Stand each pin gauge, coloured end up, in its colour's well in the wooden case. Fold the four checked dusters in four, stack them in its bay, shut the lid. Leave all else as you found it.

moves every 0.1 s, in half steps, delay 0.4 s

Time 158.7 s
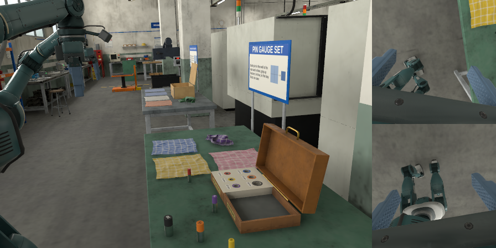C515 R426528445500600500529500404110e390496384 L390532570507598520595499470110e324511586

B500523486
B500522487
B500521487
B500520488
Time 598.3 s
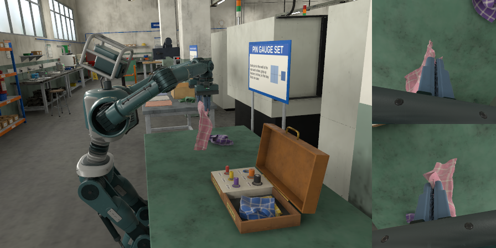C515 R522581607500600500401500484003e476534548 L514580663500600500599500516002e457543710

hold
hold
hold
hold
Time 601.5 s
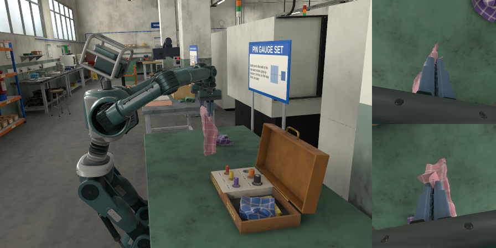C515 R524590607500600500401500484003e478537549 L516589663500600500599500515002e458547711

R468522493 L468522496
R468522493 L468522496
R469522495 L468522496
R469524495e492496486 L469522495
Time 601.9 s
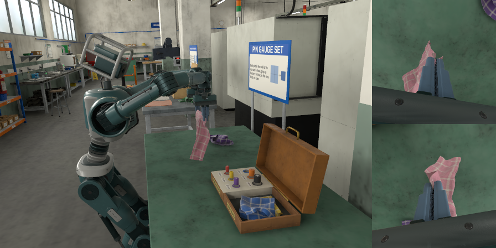C515 R517596606500600500401500484003e477537544 L508595662500600500599500515002e456549716

R469530495 L471528496e490504514
R469534495499500498500 L471536496
R471538493 L471538496502500499500
R472540495 L472540495
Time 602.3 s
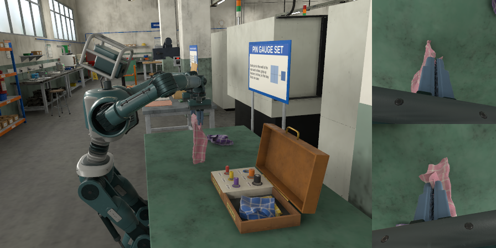C515 R511600606500600500401500484003e476537540 L502599661500600500599500515002e454551719

R471540493502500499500 L472538495
R471540493 L472540498499498498500
R472538495 L471540496
R472538495499502498500 L472538495
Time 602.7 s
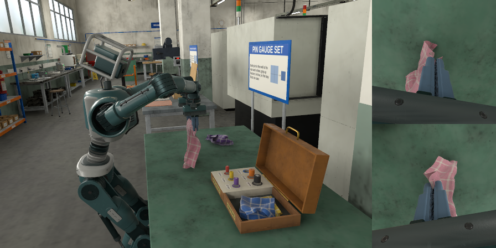C515 R505608605501600500401501484003e476538537 L496607660501600500599499515002e453553722

R473540492 L472538495502500499500
R471540493 L471540496
R471540493 L471540496
R472538495500500497500e502504499 L472540498500500500500
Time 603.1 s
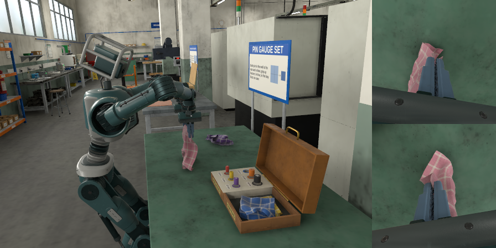C515 R498617604502600500401502484003e476540535 L489616659502600500599498515002e452556725

R472538495e502504503 L473538497
R471538493e504506502 L472538495500500497500
R471540493 L472540495
R472540495 L471540496
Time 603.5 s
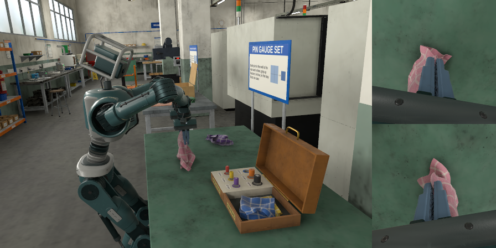C515 R493624603503600500401503484003e476542534 L484624659502600500599498515002e451559726

R472540495499500498500 L471540496e502510499
R471538493 L471538496500500497500
R471534493500500497500 L471534496
R471532493 L469530497
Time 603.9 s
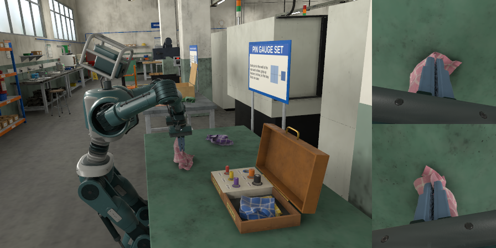C515 R486633602504600501401504484003e478544535 L477632658503600501599497515002e451563727

R468530493 L468530496
R468530493 L468530496502500499500
R468528493500500497500 L469528495
R467530494 L468528496500500497500
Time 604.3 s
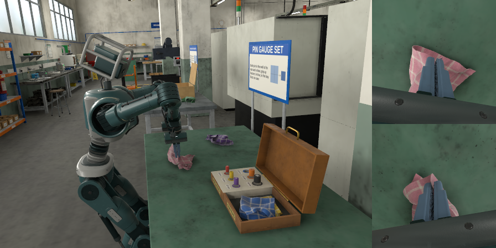C515 R479641601505600501401505484003e479547536 L470640657505600501599495515002e452565727

R467530494 L468530496
R468528493e511536502 L468530496
R468528493499500498500e512540499 L468530496502500499500
R468528493 L468528496
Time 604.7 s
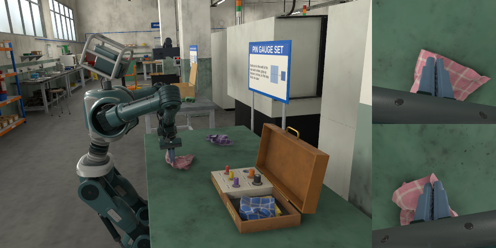C515 R473647600506600501401506484003e481550538 L464646655506600501599494515002e453569727

R468526493 L468524496
R467520494 L465520495
R465516492 L465518495
R468514493 L468516496500500500500
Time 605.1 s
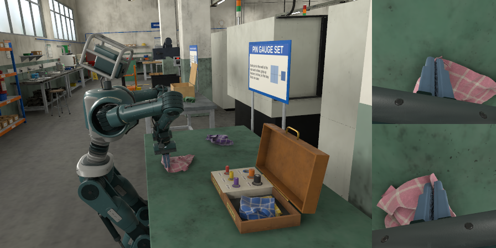C515 R466653599507600501402507484003e483557539 L457652654507600501599493515002e454574725

R479510495 L480510499
L493504500
hold
hold
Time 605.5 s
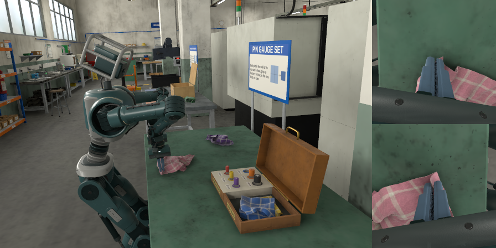C515 R459656598507600501402507484003e485562541 L450656653507600501599493515002e455578724

R502500499500500500515 L501498502500500500516
hold
hold
hold
hold
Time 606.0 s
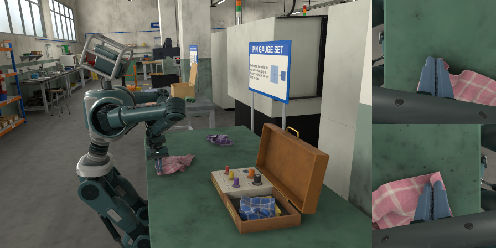C515 R458657597507600501402507484003e485562541 L449656653507600501599493515002e455578724

hold
R504478499500500503500 L503480500500500503500
R506456498497500507500 L505460504500500507500
R507444500499502508500e483448480 L507450503499500508500e492458510
R506448501500500510500 L507454503499500508500
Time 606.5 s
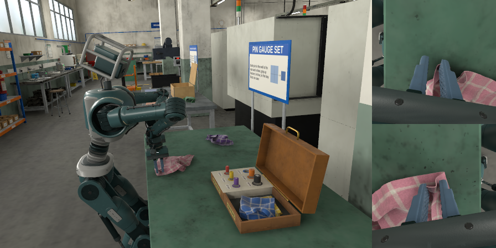C515 R458657597507600501402507484018e485562541 L449656653507600501599493515018e455578724

R503468500 L504470502499500506500
R500490500500500503500
R500500500
hold
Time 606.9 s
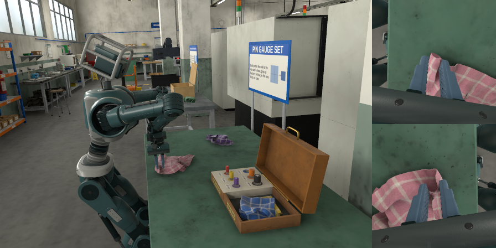C515 R459648597502600500401503484018e482553537 L450648654502600500599498515018e453571726

hold
hold
R526474506500500500523 L528474505500500500523
R554446511 L556448510
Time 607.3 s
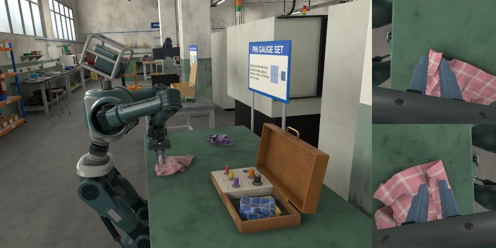C515 R460645597500600500401500484018e481553536 L451645654500600500599500515018e453570727

R566434515 L568434511
R566436515 L566434510501500502500
R566436515 L568434511
R566434515 L568434511
R566434515e490474502 L566434510
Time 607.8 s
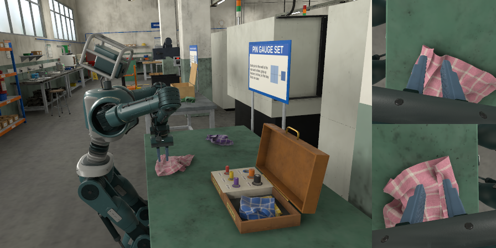C515 R469637599500600500401500484041e478548533 L460637656501600500599499515037e450565728

R561440514 L560440509498500501500
R538462510 L539462507
hold
hold
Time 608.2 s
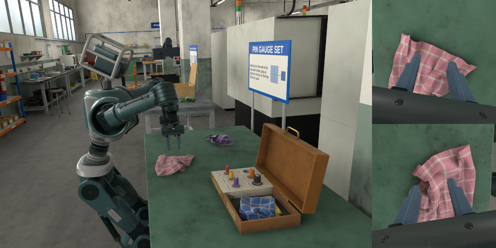C515 R481624601500600500401500484041e476543531 L472625658500600501599500515041e450559728

hold
hold
hold
L500502497
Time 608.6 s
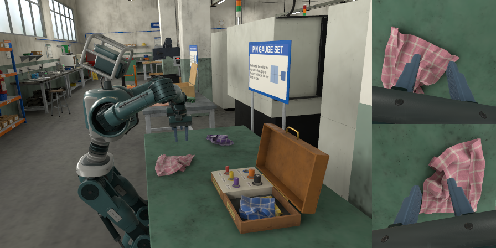C515 R488618603500600500401500484041e475542532 L479618659499600500599501515041e450557727

hold
hold
hold
R493496505500484500540 L497500507500504500500
R487492509500468500540 L495498511500506500500
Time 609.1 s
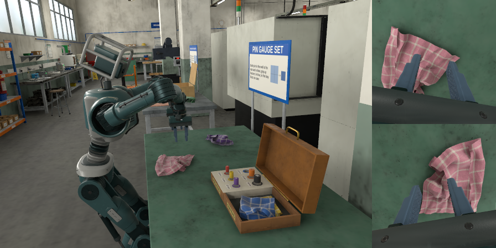C515 R488618603500600500401500484041e475542532 L479618658500600500599500515041e450557727

R482490513500462500540 L495496513500508500500
R482490513498462501534 L496496512500508500500
R482490513498462501500 L496498512500510500500e489492508
R482490513500462500500 L496498512500508500500e489492508
